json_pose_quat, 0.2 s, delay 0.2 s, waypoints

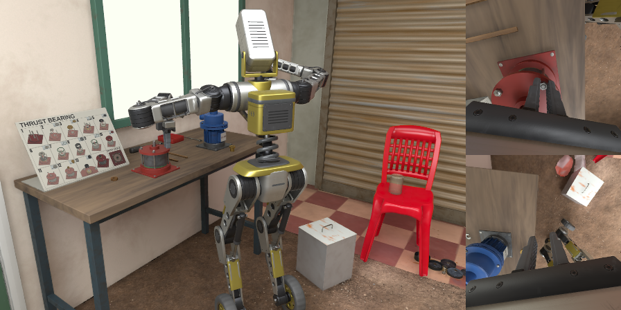R 419 -250 262, 0 0 -100, -67 -75 0, 24. L 241 363 119, 0 0 -100, -100 -9 0, 12. Base. Camera -1360 750 591, 87 -39 -31, -41 -91 0
{"right": {"position": [0.419, -0.250, 0.262], "rotation": [0.000, -0.934, 0.356, 0.000], "gripper": 0.024}, "left": {"position": [0.241, 0.363, 0.119], "rotation": [0.001, 0.738, -0.674, 0.002], "gripper": 0.012}, "base": [0.000, 0.000, 0.000]}

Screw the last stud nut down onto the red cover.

{"right": {"position": [0.420, -0.250, 0.262], "rotation": [-0.001, -0.935, 0.355, -0.001]}, "left": {"position": [0.242, 0.363, 0.119], "rotation": [0.001, 0.542, -0.840, 0.001], "gripper": 0.009}}
